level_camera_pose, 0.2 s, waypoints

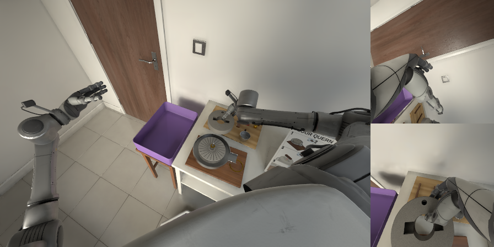R 237 635 551, -43 90 3, 62 28 73, 43, tips 14 23 134, 25 81 135, 6 84 135, -12 81 131. L -341 370 451, 90 -17 39, 34 -29 -90, 104, tips 9 10 133, 25 -112 135, 7 -113 135, -11 -113 131. Camera 815, 0 79 61, 100 0 0
R559659388457590503562528573043t500500500i500500500m500500500r500500500 L415593363590483539534471410104t500500500i500500500m500500500r500500500

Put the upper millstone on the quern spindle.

R555653375455589502564531570029t503536488i498478495m499488497r500494499
